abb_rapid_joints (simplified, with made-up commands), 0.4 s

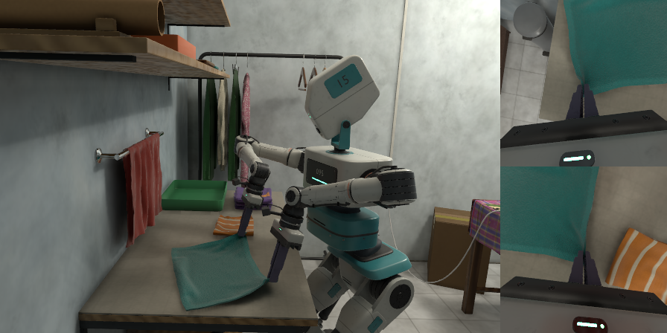R joints 104 47 -105 133 -102 80 97, 385 -169 776, 27 -2 -96, -16 -99 -2, 4. L joints 118 52 -123 127 -97 66 71, 427 208 777, 27 -3 -96, -6 -100 1, 4. Torso joints 202. Base. Camera 920 1198 1349, -37 -90 -20, -93 38 3
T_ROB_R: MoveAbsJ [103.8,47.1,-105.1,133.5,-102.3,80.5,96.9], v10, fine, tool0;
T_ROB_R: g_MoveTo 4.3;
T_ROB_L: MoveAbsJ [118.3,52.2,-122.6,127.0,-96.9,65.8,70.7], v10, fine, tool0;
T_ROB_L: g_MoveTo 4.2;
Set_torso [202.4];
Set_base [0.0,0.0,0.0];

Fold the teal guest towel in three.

T_ROB_R: MoveAbsJ [101.2,46.6,-106.5,136.2,-104.4,80.2,100.4], v80, fine, tool0;
T_ROB_R: g_MoveTo 6.1;
T_ROB_L: MoveAbsJ [116.6,53.2,-124.3,129.7,-98.8,65.4,72.3], v80, fine, tool0;
T_ROB_L: g_MoveTo 0.0;
Set_torso [203.4];
Set_base [0.0,-0.1,0.0];
